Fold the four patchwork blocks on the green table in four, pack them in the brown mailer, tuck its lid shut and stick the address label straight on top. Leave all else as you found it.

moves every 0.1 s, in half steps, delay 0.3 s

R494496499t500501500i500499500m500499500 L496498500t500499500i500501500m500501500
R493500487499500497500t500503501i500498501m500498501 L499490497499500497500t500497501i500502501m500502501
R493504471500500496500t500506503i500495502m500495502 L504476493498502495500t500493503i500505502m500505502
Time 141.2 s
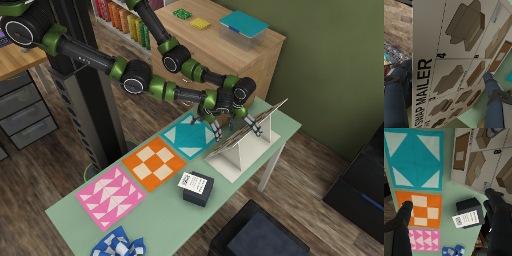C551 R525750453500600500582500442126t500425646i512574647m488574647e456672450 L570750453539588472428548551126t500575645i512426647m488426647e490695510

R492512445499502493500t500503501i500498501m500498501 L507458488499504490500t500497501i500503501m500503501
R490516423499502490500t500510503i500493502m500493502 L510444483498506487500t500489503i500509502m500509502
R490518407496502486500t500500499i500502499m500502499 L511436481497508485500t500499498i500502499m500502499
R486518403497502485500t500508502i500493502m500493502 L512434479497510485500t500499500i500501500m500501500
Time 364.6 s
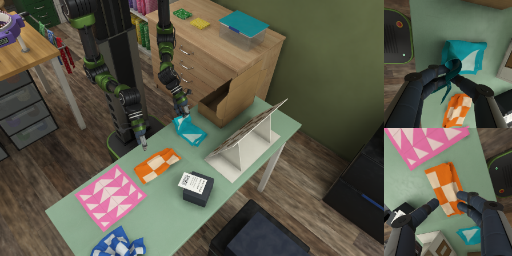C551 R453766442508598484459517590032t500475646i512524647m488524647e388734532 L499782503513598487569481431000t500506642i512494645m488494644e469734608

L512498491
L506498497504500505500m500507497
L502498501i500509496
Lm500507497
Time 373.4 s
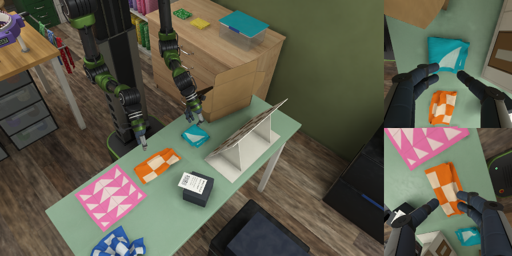C551 R453766442508598484459517590032t500475646i512524647m488524647e388734532 L514776488505600494570492429032t500525645i512476647m488476647e475732587

L427498532490500490500
L412500568486498488500
L406502590485496485500
L416506597487492486500
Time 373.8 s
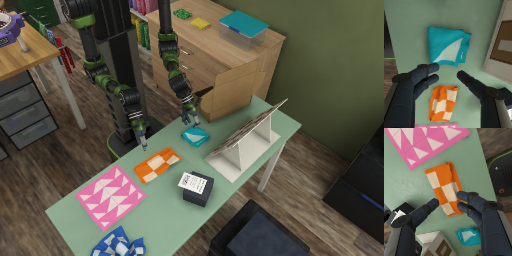C551 R453766442508598484459517590032t500475646i512524647m488524647e388734532 L508776483507600493570490429032t500525645i512476647m488476647e474732584

L435510604489486487500
L455516610489480487500
L472522620489476487500
L486526627489476487500
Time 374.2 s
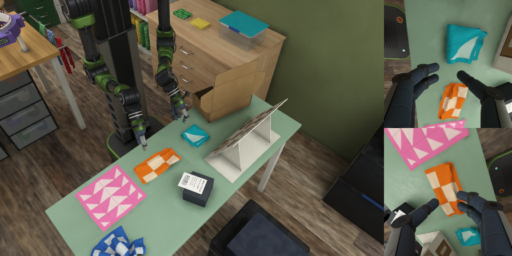C551 R453766443508598484459517590032t500475646i512524647m488524647e388734532 L494776495515598486570480432032t500525645i512476647m488476647e470734600

L499528632489476487500
L509530631491476488500
L520530624492480489500
L527532616495486493500
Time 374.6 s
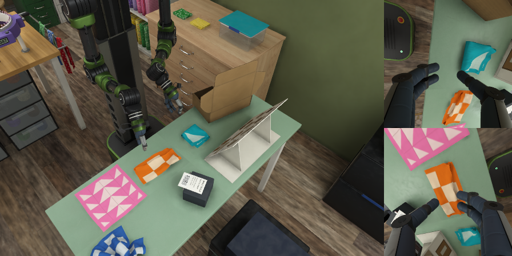C551 R453766442508598484459517590032t500475646i512524647m488524647e388734532 L488779512523596482576471442032t500525645i512476647m488476647e471733619

L535532614
L540534614
L545534612
L550532608
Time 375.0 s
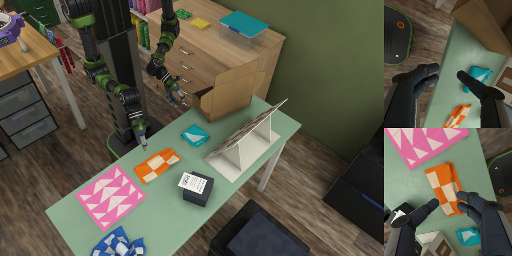C551 R453766443508598484459517590032t500475646i512524647m488524647e388734532 L491784532531593481580463452032t500525645i512476647m488476647e476729636

L556528593
L558522576
L558516555
L553512536
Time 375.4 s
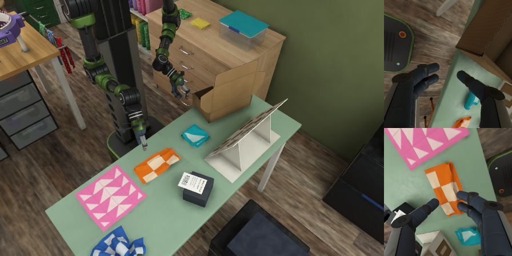C551 R453766442508598484459517590032t500475646i512524647m488524647e388734532 L498790550532593481580463453032t500525645i512476647m488476647e475722652

L538506521
hold
hold
hold
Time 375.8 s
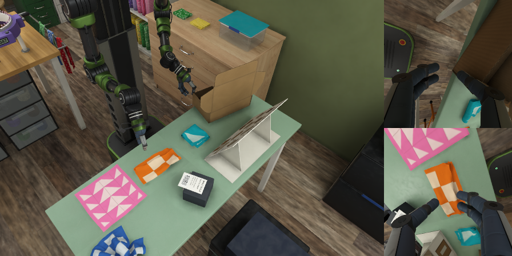C551 R453766443508598484459518590032t500475646i512524647m488524647e388734532 L507793560532593481580463453032t500525645i512476647m488476647e459717658

hold
hold
L502500492
L504500484
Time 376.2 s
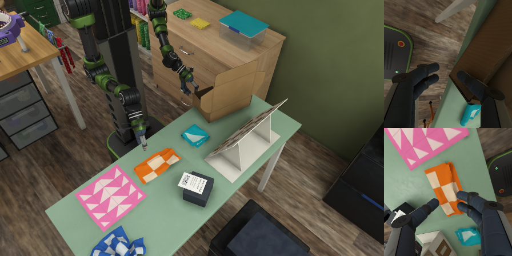C551 R453766442508598484459517590032t500475646i512524647m488524647e388734532 L510793561532593481580463453032t500525645i512476647m488476647e453717657

L507500474
L508500465
L506500460
L504500456
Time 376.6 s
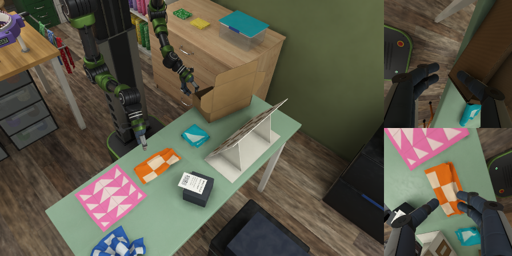C551 R453766443508598484459518590032t500475646i512524647m488524647e388734532 L510793560532593481580463453032t500525645i512476647m488476647e453718656

L502500455
L500498454
L502498455
L505498455
